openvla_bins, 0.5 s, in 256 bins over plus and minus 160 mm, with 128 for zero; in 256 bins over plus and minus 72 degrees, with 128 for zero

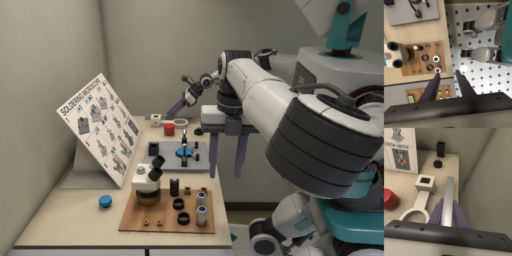R -119 -62 1312, -72 63 28, -2 -43 90, 28. L 81 107 634, -3 90 44, 100 1 4, 50. Base. Camera 535, 3 -90 -43

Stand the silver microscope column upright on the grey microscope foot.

129 93 86 128 128 128 0 128 128 128 128 128 128 99 128 128 128
